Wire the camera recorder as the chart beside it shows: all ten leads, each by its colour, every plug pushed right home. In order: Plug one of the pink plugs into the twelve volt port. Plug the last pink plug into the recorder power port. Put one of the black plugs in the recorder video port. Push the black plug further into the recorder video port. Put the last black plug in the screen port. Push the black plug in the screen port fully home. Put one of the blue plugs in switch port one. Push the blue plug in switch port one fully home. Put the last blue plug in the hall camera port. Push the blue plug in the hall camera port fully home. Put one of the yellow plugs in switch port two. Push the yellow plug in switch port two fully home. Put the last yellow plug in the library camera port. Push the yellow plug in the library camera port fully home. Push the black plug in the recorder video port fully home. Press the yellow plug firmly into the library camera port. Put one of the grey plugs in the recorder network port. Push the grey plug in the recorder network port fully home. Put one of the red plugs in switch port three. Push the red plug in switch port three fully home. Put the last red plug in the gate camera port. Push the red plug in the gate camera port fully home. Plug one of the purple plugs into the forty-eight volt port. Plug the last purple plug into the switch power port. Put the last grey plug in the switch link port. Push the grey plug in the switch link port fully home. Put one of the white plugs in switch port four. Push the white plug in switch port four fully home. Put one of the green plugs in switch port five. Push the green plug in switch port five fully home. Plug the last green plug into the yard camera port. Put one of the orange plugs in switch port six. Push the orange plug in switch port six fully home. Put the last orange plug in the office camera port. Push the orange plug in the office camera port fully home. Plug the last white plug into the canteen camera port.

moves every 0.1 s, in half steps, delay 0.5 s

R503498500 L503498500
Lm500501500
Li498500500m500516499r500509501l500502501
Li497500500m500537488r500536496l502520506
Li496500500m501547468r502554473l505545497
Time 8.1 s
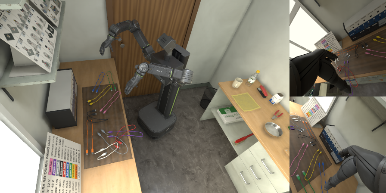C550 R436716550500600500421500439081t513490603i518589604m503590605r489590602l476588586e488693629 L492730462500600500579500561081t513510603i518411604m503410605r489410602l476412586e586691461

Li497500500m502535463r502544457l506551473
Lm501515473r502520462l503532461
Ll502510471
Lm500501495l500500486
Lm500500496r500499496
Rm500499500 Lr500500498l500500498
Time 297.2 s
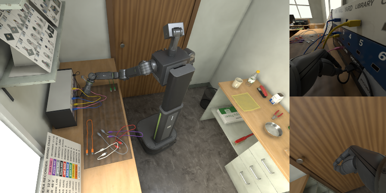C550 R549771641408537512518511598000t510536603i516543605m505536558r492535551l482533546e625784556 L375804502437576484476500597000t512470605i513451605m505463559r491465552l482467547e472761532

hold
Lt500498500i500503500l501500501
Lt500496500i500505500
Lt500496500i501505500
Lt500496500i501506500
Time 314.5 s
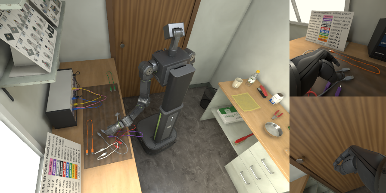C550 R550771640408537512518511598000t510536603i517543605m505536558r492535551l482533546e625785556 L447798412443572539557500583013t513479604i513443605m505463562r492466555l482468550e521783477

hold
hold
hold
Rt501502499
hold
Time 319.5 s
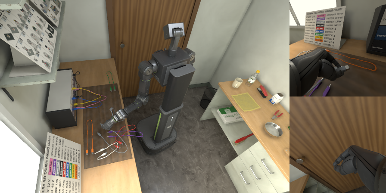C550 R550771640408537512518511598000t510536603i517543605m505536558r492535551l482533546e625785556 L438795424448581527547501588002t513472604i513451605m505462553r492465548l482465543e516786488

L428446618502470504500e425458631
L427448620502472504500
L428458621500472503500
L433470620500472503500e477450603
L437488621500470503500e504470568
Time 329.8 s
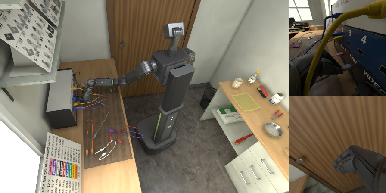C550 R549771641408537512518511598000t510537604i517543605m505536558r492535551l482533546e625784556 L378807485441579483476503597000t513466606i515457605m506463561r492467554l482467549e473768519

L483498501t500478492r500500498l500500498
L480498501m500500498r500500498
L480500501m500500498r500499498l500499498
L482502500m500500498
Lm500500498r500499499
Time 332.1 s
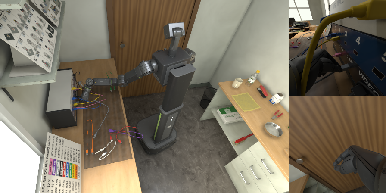C550 R550771641408537512518512598000t510536603i517543605m505536558r492535551l482533546e625784556 L375806485441579483475503597000t512461605i513454606m505461554r492464547l482465543e469766518

L487502496
hold
hold
L491500498
L496500499
L499498499
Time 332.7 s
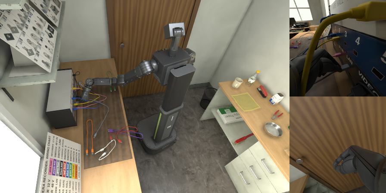C550 R550771641408537512518512598000t510536603i517543605m505536558r492535551l482533546e625784556 L375806485441579483475503597000t512461605i513454606m505461554r492464547l482465543e469765518

L501498499t503482493
Lt502490496i503514494m500501501r500501501l500500501
Rt501502499 Lt501506500i501500499m500502504r500501503l500501503
Lt500518500i499489499m500502507r500502507l500501504
Lt499517499i497489499m500501507r500501505
L499498499t500517499i498488499m500500505
Lt500506499i498491499m500500502r500500502l500500501
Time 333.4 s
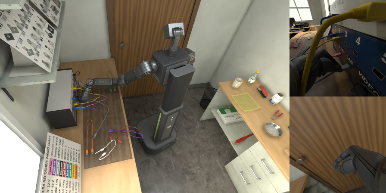C550 R549771641408537512518511598000t510536603i517543605m505536558r492535551l482533546e625784556 L375806485441579483476503597000t512461605i514454606m505462554r492464547l482465543e471766519

Lt500501500i500498500l500500501
Li500501501r500500502l501501503
L506498500
L507496501i500502500l500500501
L511490502l500500501
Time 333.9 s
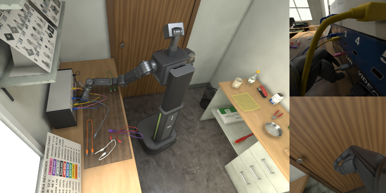C550 R549771641408537512518511598000t510536603i517543605m505536558r492535551l482533546e625784556 L375806485441579483476503597014t513480604i513442605m505464562r492466553l482466547e470766519

L519480503
L530462508e529512531
L543444512e538508553
L555424514e546506563
L565416515e549504563
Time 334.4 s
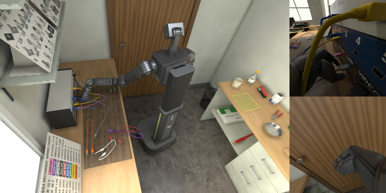C550 R549771641408537512518511598000t510536603i517543605m505536558r492535551l482533546e625784556 L375806485441579483476503597013t513479604i513442605m505464562r492466555l482467550e471767519

L559424512e541496559
L547440510e530490554
L529462504e516488539
hold
L506492500
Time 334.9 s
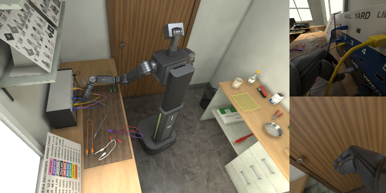C550 R549771641408537512518511598000t510536603i517543605m505536558r492535551l482533546e625785556 L383795488441579484476502597013t513479604i513443605m505464562r492466555l482467550e479769528

Rt501503499
hold
hold
Rt502503499
hold
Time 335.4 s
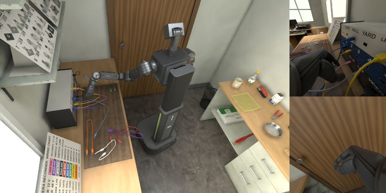C550 R549771641408537512518511598000t510536603i517543605m505536558r492535551l482533546e625785556 L389787489441579483476503597013t513479604i513443605m505464562r492466555l482467550e483767535

hold
L511494502t500496500i500504500
L523486507
L542476516t500496500i500504500e532496534
L558468522500498500500t500496500i501504500e544502532
L568464521501494501500t500496500i501504500e549510520
L571466510500486500500t500496500i501504500e544520502
L565476491500476500500t500496500i500504500e528520490
L556488470500466500500t500496500i500504500e510506498
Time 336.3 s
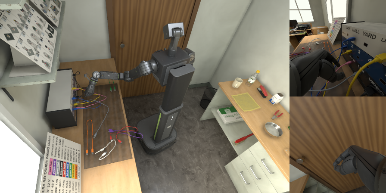C550 R549771641408537512518511598000t510536603i517543605m505536558r492535551l482533546e625785556 L390787490441579483476503597009t513476604i513445605m505464562r492466555l482467550e484767536

L548498452500458500500t500496500i500505500e493490510
L544502442500452503500t500504500i500497500e483476522
L543504437499450501500t500510500i499490500e473470524
L543504437499448501500e466466523
L542506435499448501500e459462519
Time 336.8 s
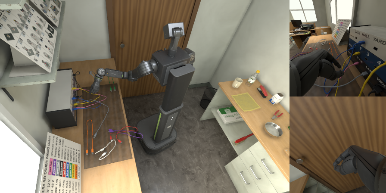C550 R550771641408537512518511598000t510536603i517543605m505536558r492535551l482533546e625785556 L404780492442578479468502595000t513470604i514451605m505464562r492466555l482467550e493770539

L543506434499448501500e454460515
L543508431499448501500e450458511
L547512430500448500500e445454507
L550518427500448500500e441454500
L553524424500448500500e437454495
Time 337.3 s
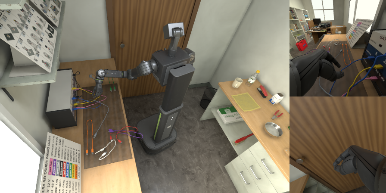C550 R549771641408537512518511598000t510536603i517543605m505536558r492535551l482533546e625785556 L412781481449578463443502582009t513476604i513446605m505464562r492466555l482467550e490766542

L554528422499448501500e435456485
L555528421499448501500e431456475
L557530419500448503500e429456463
L558530418501448501500e427456453
L558530418501450501500e427458440
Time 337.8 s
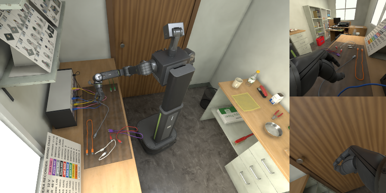C550 R549771641408537512518511598000t510536603i517543605m505536558r492535551l482533546e625784556 L422783466467577446416501554012t513478604i513443606m505464562r492466555l482467550e477756544

L558530418500452500500e430458431
L557530419499456501500e438468425
L557532419499464501500e453486423
L557534419500474503500
L556534416
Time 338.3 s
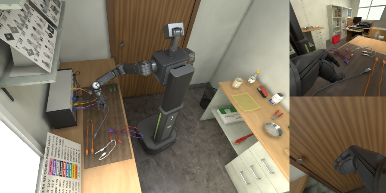C550 R549771641408537512518511598000t510536603i517543605m505536558r492535551l482533546e625785556 L432789451485577438403500525012t513478604i513443606m505464562r492466555l482467550e466749539

L552536421501492501500
L549538428
L537542444
L526542462500500500500
L516538479
